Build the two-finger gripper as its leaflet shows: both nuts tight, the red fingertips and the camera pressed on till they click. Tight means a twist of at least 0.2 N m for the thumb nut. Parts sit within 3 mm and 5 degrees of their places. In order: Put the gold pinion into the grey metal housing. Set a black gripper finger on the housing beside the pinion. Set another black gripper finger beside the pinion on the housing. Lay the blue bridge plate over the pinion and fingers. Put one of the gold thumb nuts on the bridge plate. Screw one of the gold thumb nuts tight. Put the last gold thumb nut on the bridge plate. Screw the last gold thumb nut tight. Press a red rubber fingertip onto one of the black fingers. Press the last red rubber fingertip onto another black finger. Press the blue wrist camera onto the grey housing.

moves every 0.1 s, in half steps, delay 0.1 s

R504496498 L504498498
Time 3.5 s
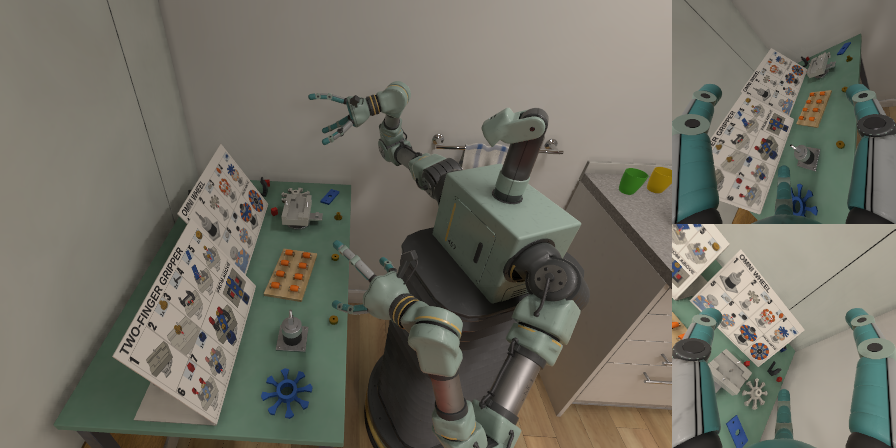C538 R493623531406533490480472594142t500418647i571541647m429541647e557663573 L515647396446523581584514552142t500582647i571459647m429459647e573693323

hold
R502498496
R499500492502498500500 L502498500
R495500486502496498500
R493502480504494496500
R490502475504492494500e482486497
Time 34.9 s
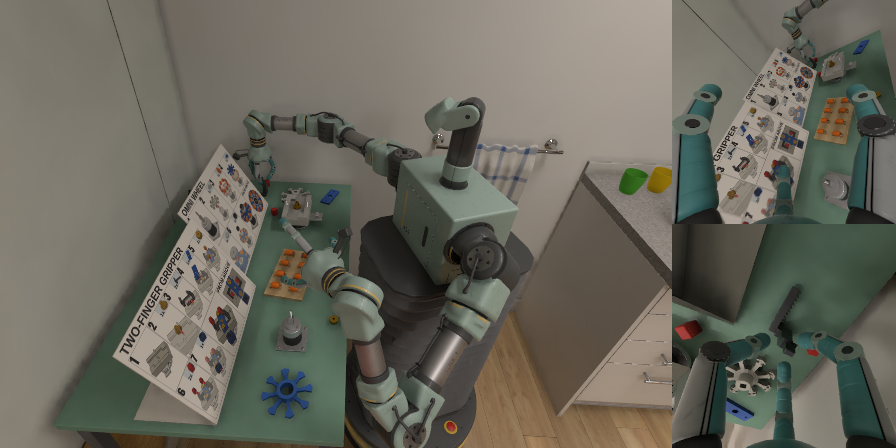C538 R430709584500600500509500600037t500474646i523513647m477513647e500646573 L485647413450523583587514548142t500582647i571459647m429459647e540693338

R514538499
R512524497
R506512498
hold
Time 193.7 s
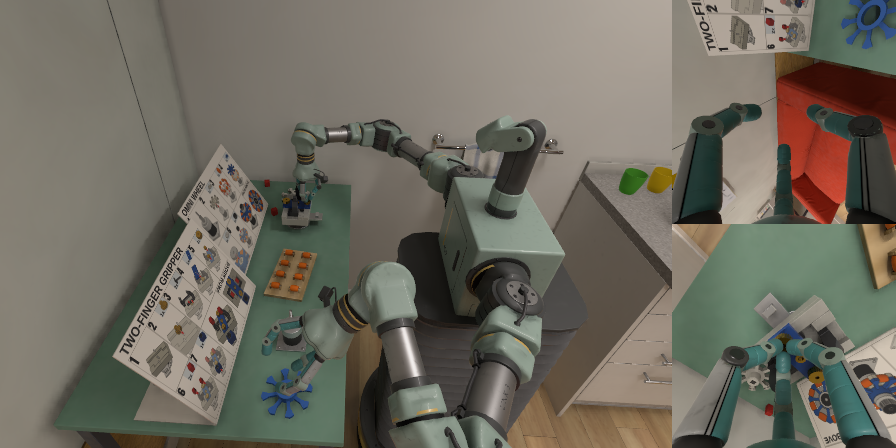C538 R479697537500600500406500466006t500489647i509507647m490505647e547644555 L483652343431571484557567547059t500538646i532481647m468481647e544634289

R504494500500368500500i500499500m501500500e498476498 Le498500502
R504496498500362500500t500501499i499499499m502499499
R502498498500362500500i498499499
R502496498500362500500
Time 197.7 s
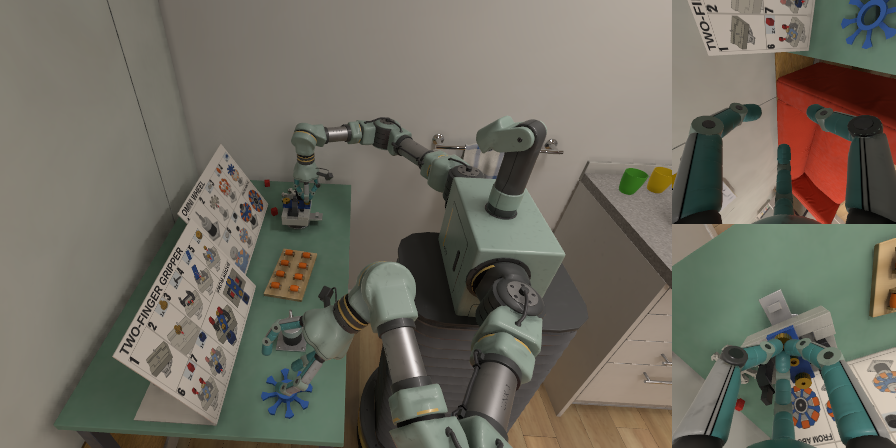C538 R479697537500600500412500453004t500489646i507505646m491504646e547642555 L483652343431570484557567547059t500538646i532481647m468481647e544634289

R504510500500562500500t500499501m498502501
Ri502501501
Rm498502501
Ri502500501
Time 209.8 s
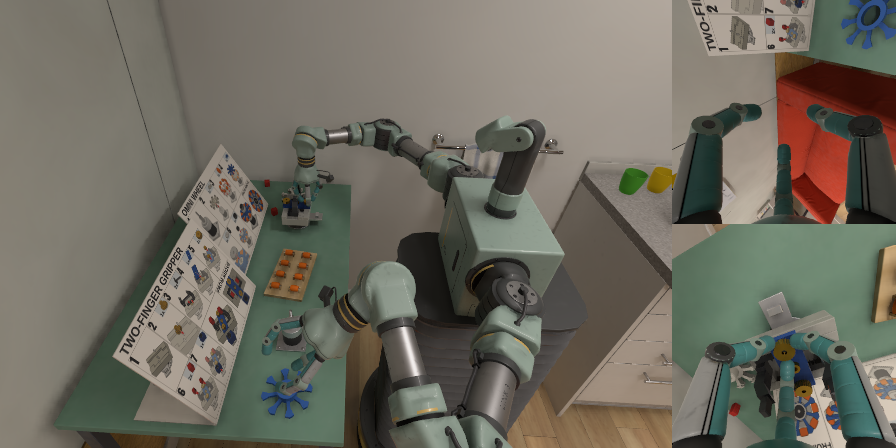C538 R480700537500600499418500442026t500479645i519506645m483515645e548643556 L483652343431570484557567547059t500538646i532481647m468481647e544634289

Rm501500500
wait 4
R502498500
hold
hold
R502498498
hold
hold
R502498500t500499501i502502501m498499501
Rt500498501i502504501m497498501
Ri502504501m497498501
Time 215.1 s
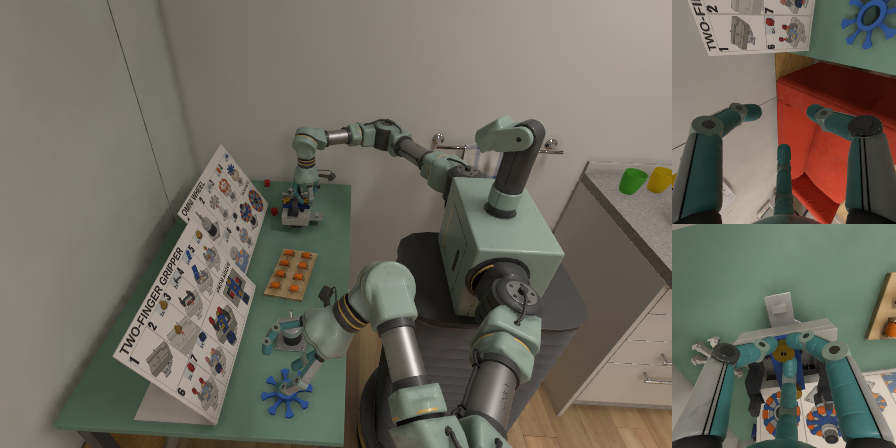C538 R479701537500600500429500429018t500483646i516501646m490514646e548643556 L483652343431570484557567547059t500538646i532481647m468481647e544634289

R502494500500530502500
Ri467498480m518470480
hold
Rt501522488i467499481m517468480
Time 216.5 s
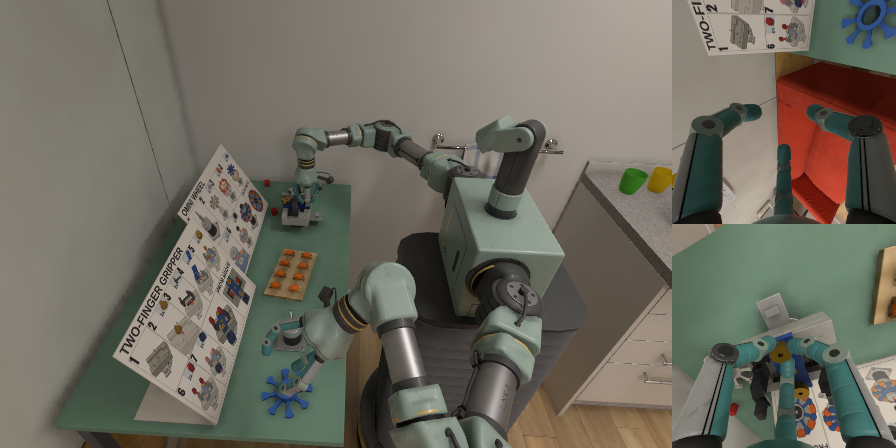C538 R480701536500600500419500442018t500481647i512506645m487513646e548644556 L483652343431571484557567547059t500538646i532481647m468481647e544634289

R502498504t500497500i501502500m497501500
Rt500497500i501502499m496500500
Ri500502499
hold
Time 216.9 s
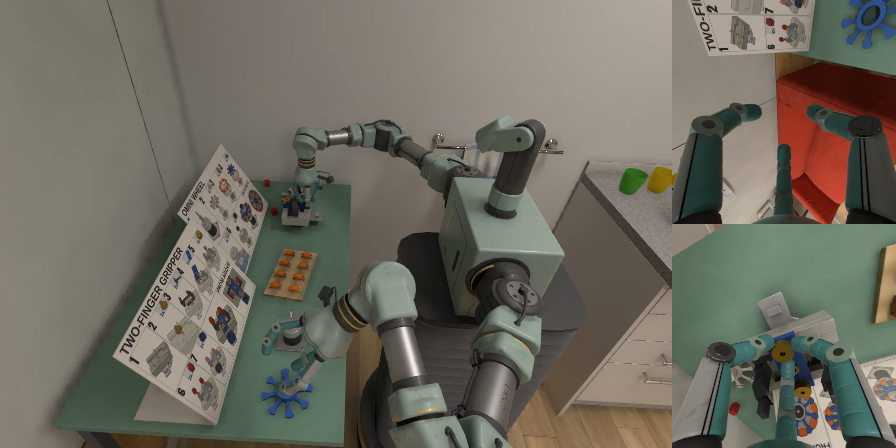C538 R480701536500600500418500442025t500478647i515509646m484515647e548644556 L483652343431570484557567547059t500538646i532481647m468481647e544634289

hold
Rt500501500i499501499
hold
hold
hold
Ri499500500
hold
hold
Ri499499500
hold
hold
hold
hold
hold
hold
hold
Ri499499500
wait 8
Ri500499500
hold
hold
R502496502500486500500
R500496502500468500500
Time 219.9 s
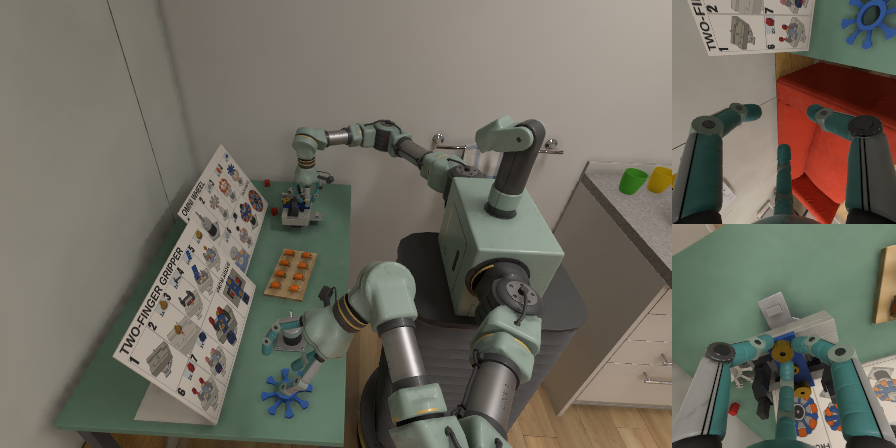C538 R480701536500600500419500442027t500478647i515510645m482515647e548644556 L483652343431570484557567547059t500538646i532481647m468481647e544634289

R500494502500444500500i499499499
R500496502502428500500
R500496502502418502500
R502496502500418500500
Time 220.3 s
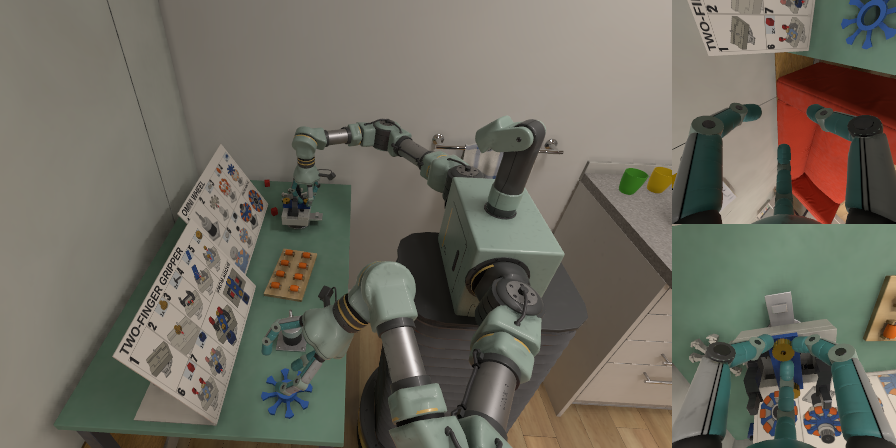C538 R479701537500600500439500421027t500478647i516510645m482515647e547643556 L483652343431570484557567547059t500538646i532481647m468481647e544634289

R502496502500430500500i498498499
R502496502500446500500
R500498500500468500500i498497499
R502498500500486500500
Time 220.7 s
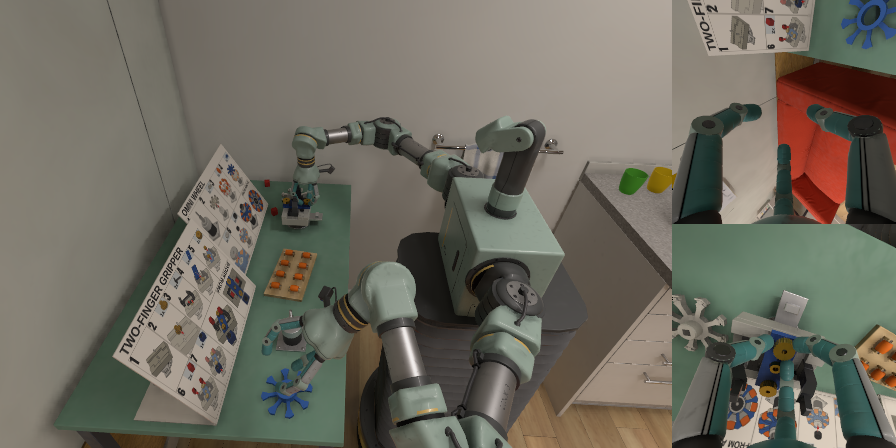C538 R479700537500600500479500402027t500478647i516511645m482515647e548641556 L483652343431570484557567547059t500538646i532481647m468481647e544634289

hold
Ri497496498
hold
R502494502
R502480502
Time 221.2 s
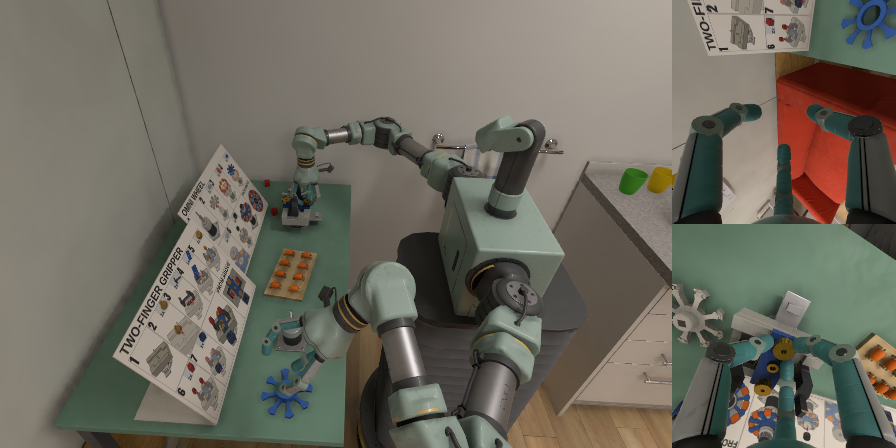C538 R479700537500600500486500401027t500478647i516511645m482515647e548641556 L483652343431570484557567547059t500538646i532481647m468481647e544634289

R502468502i497496498
R500470500
R502482498t500499500i501500500
R502494498i505503502m499498500
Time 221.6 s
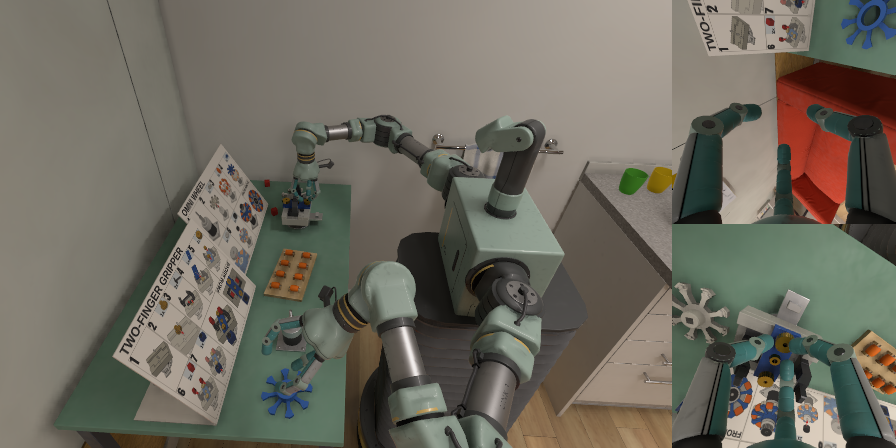C538 R479696537500600500485500401024t500478647i513507643m482515647e548640556 L483652343431570484557567547059t500538646i532481647m468481647e544634289

Ri506504503m498498500
Ri505503502m498498500
hold
Rm499499500
hold
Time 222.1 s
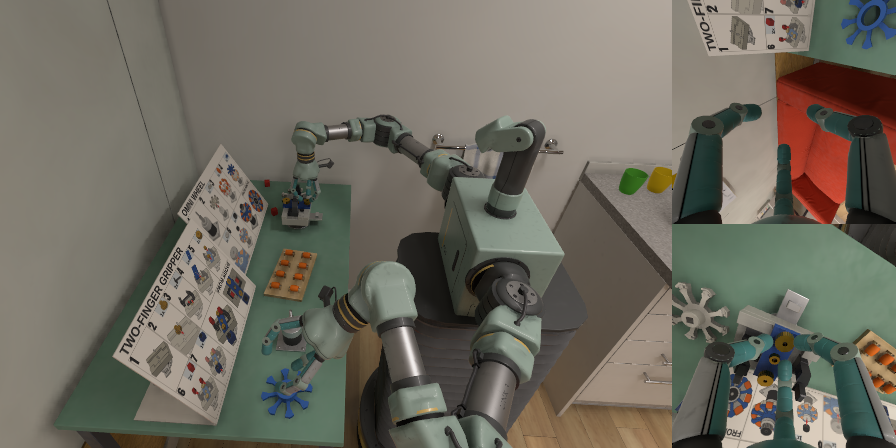C538 R479696537500600500485500401030t500477647i519511646m480512647e547639555 L483652343431570484557567547059t500538646i532481647m468481647e544634289

hold
R504498498
R504502498
R504508498
R502514498
R502516498
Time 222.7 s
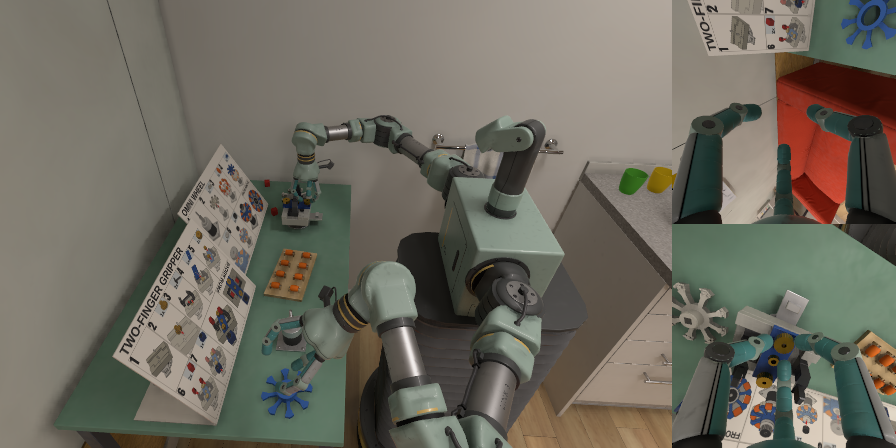C538 R479697537500600500485500401030t500477647i520511646m480512647e548640556 L483652343431570484557567547059t500538646i532481647m468481647e544634289

R502514498
R502510500
R502506500
hold
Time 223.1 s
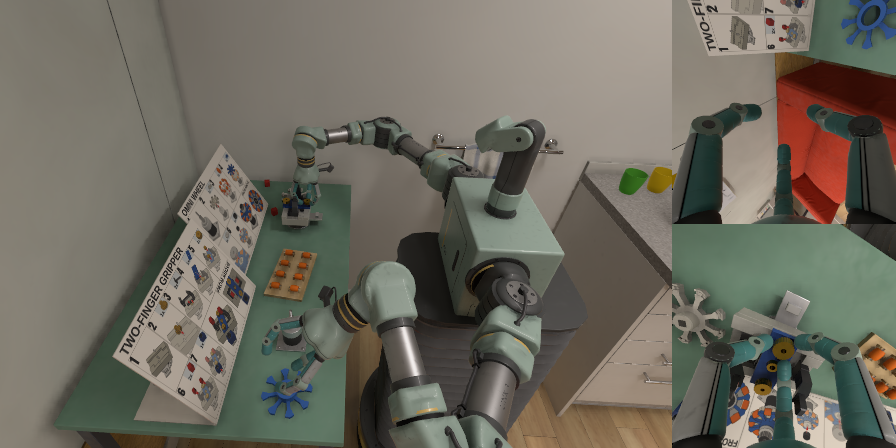C538 R479700537500600500485500401030t500477647i520511646m480512647e548641556 L483652343431570484557567547059t500538646i532481647m468481647e544634289

hold
hold
Rt500504500i497498501m504498500
Rt500505500m504497500
Rt500505500i496498500m504497500
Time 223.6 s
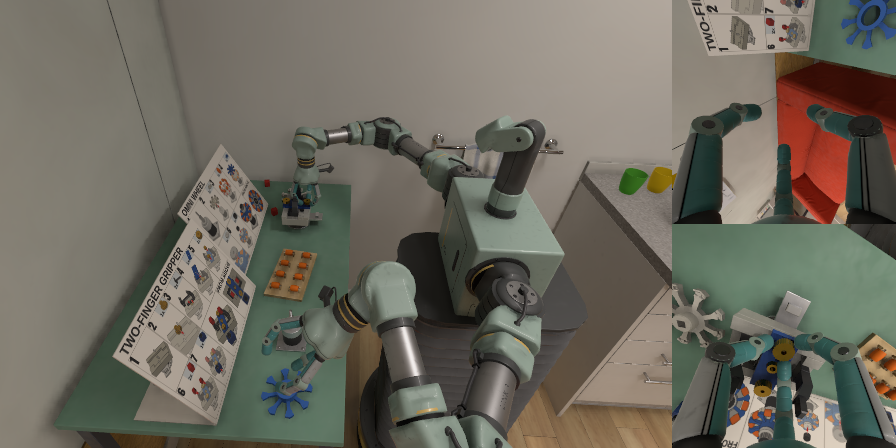C538 R479701537500600500485500401027t500479647i519511647m481511647e548642556 L483652343431570484557567547059t500538646i532481647m468481647e544634289

Rt500505500i495497500m505497500
Rt500500499i497498500m505497500
Rt500505498i493496497m506496497
Rt500514493i482490489m517490489
Rt500522489i474485482m525486482
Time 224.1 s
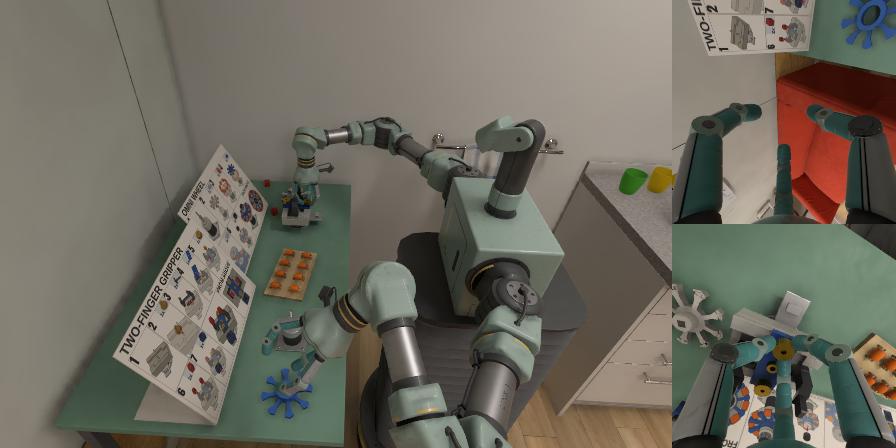C538 R479701537500600500485500401021t500481647i516509648m484509648e548642556 L483652343431570484557567547059t500538646i532481647m468481647e544634289

Rt500517491i480488487m520489487
hold
Rt500516492
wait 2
R502496498500514500500
R502496498500526500500
R502496498500536500500
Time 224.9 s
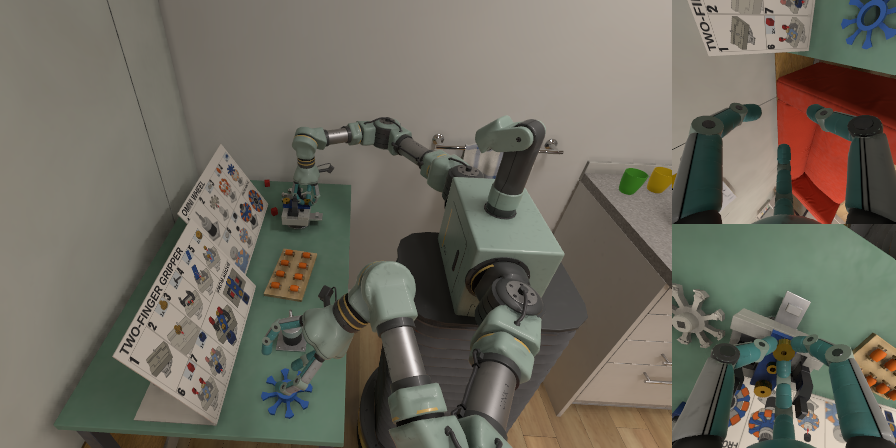C538 R479701537500600500485500401019t500483646i515509646m485508646e548642556 L483652343431570484557567547059t500538646i532481647m468481647e544634289

R502496498500534500500
R504496498500532500500t500517491i478489486m519487487
R504496498500530500500t500519490i474489484m521484485
R504496498500526500500t500521488i471488481m522482483
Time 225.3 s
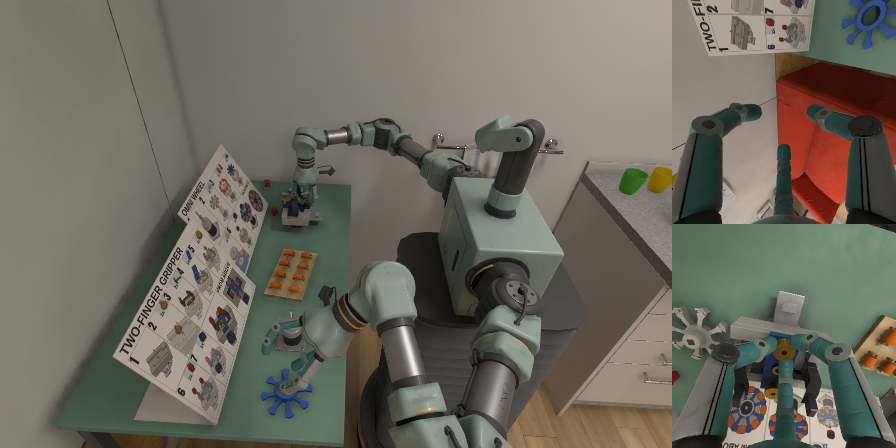C538 R479701537500600500463500407019t500483646i517506646m487510646e547642555 L483652343431570484557567547059t500538646i532481647m468481647e544634289

R504494498500524500500t500523487i470488479m523480481
R504494498500524500500i469489480
R504494498500522500500t500522488m522479482
R504494498500518500500i468491480m521478482
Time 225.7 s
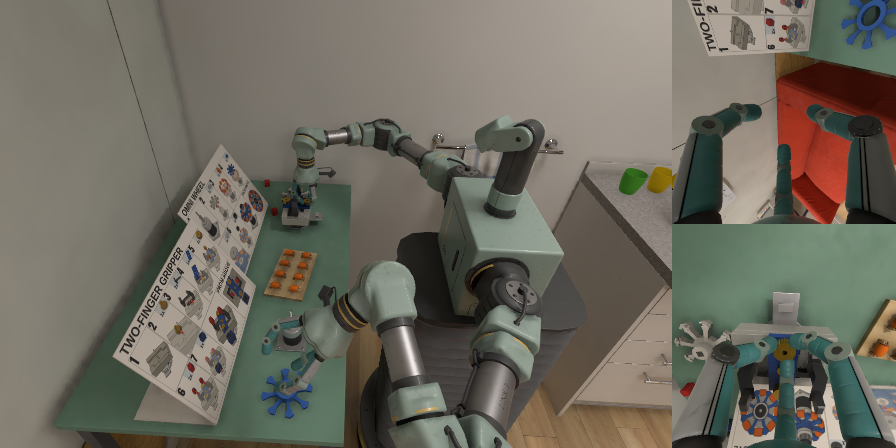C538 R479701537500600500449500414018t500483646i517505646m488512645e547643555 L483652343431570484557567547059t500538646i532481647m468481647e544634289

R502494498500514502500m521476481
R500494500500510502500i470493481
R500496500500508502500
R500496500500508500500i470494481m521474480
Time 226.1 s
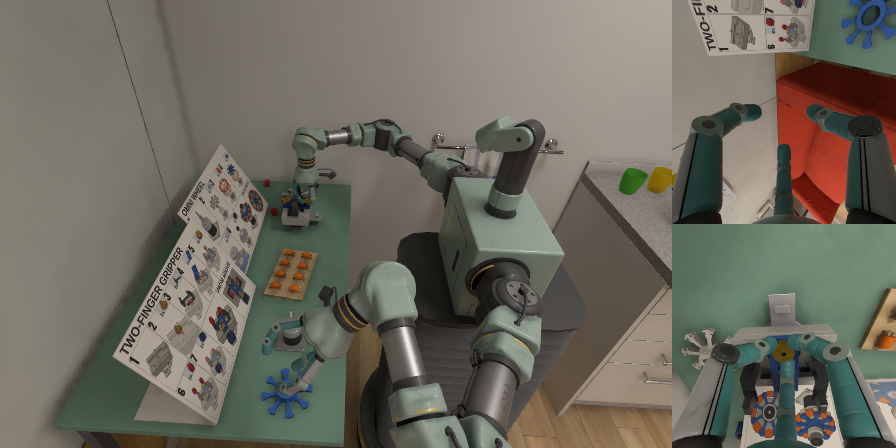C538 R480701537500600500441500419018t500483646i515504646m487513646e548643556 L483652343431570484557567547059t500538646i532481647m468481647e544634289

R500494500500508500500
R500494500500514500500i469496481m520472480
R500494500500516500500
R500494500500514500500
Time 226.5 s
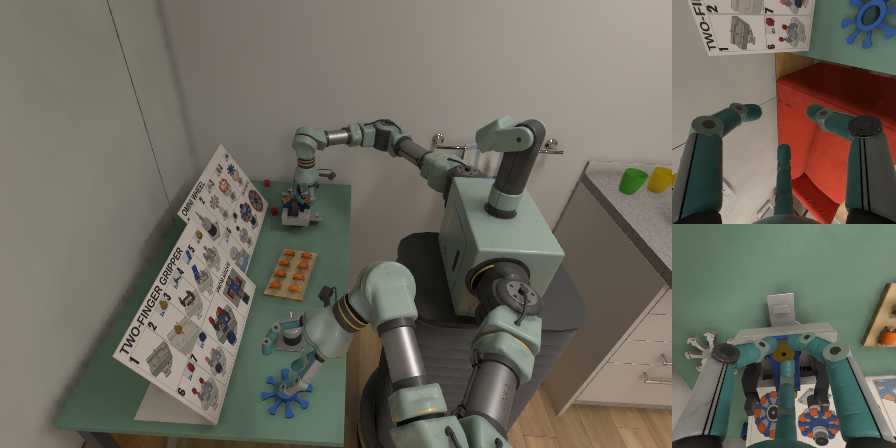C538 R480701537500600500437500422018t500483646i515503646m487513646e547644555 L483652343431570484557567547059t500538646i532481647m468481647e544634289

Rt501523487i469498481m519471479
hold
Rt501523487i468500482m519469479
R502498500500500500500
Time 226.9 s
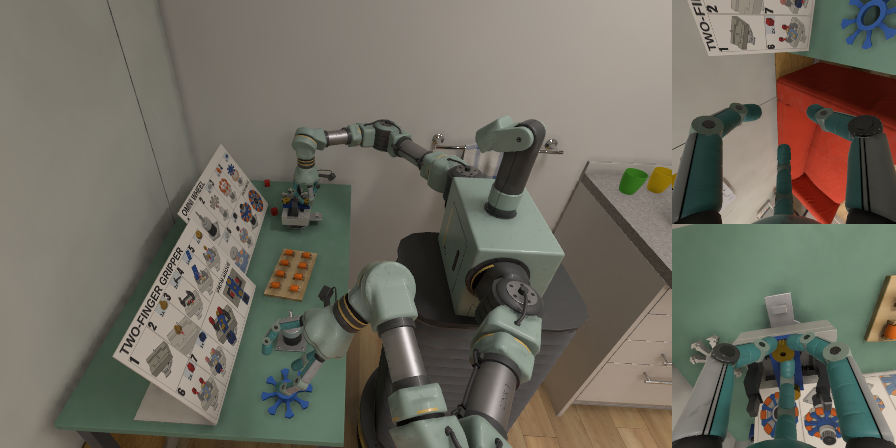C538 R480701537501600500433500426018t500483646i515503645m487513646e547644555 L483652343431570484557567547059t500538646i532481647m468481647e544634289

Rt501523487i468501482m518468479
hold
hold
Rt501523487i469501483m519468479
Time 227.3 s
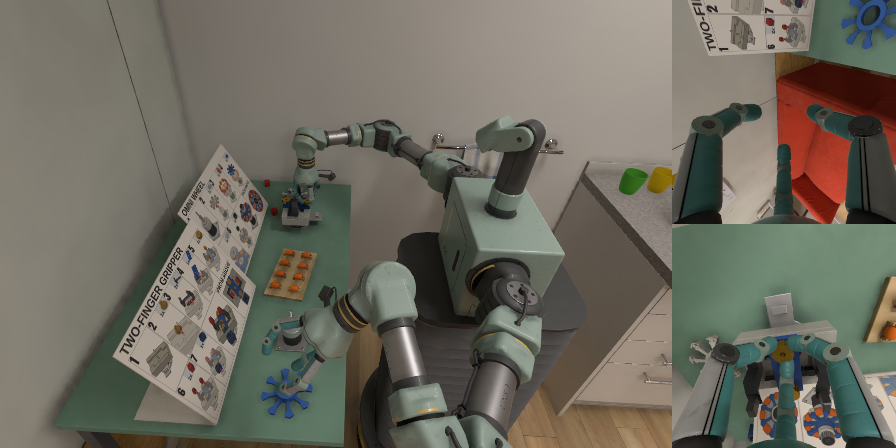C538 R480701536501600500434500425018t500483646i514504645m486512646e547644555 L483652343431570484557567547059t500538646i532481647m468481647e544634289

Rt501518491i476498487m517475484
Rt500506497i492499497m506492496
Rt500499500i501500500m499500500
Rt500498500i502501500m498501500
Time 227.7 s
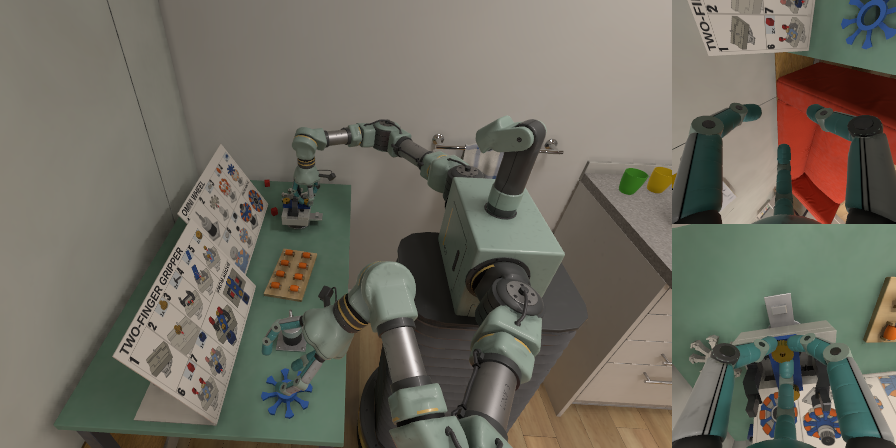C538 R480701536501600500434500425018t500482646i515504645m486512646e547644555 L483652343431570484557567547059t500538646i532481647m468481647e544634289

Rt500497500i502503500m497501500
Rt500497500i501503500m497501500
hold
hold
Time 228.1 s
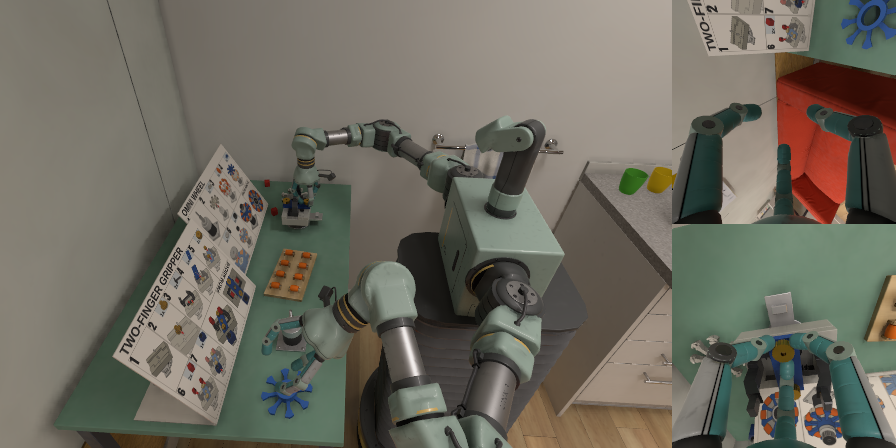C538 R479701537501600500433500426025t500479646i518506646m483514646e547644555 L483652343431571484557567547059t500538646i532481647m468481647e544634289

Rm499500500
hold
Ri502502500m499499500
Ri502503500m499498500
Rt500499500i502504500m498498500
hold
R502494498t500497500i502503500m497500500
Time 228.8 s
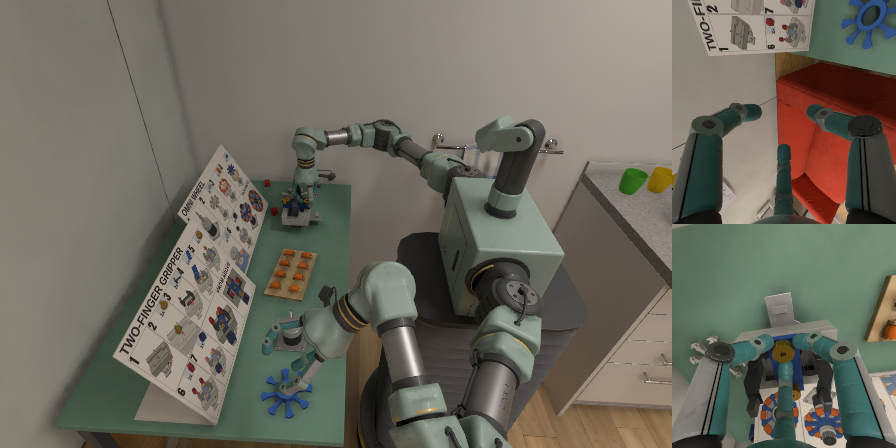C538 R480701537501600500433500426029t500478646i520510646m481513646e547644555 L483652343431570484557567547059t500538646i532481647m468481647e544634289

R502478498
R502460500500498500500
R502450500500490500500
R502450500500482500500
